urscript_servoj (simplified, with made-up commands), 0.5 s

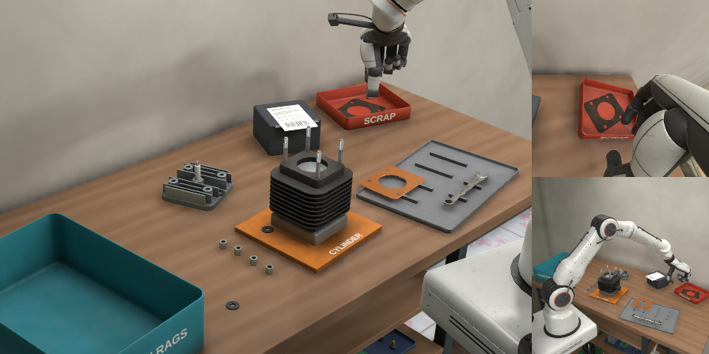R joints 9 38 84 -43 32 44, 797 -154 109, 1 -1 -100, 82 -57 1, 30, tips 22 29 161, 24 98 157, 9 61 105, -14 57 94, -30 56 85. Torso joints 508. Base. Camera -661 964 904, 75 -44 -49, -49 -87 2
servoj([0.1525, 0.6643, 1.4605, -0.7548, 0.5622, 0.7745])
rq_move(200)
set_thumb([0.022, 0.029, 0.161])
set_index([0.024, 0.098, 0.157])
set_middle([0.009, 0.061, 0.105])
set_ring([-0.014, 0.057, 0.094])
set_little([-0.030, 0.056, 0.085])
set_torso([0.508])
set_base([0.000, 0.000, 0.0000])

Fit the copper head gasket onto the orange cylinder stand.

servoj([0.1834, 0.5122, 1.7025, -0.4105, 0.3426, 0.3482])
rq_move(218)
set_thumb([0.023, 0.036, 0.156])
set_index([0.025, 0.086, 0.154])
set_middle([0.009, 0.061, 0.104])
set_ring([-0.014, 0.057, 0.093])
set_little([-0.030, 0.056, 0.083])
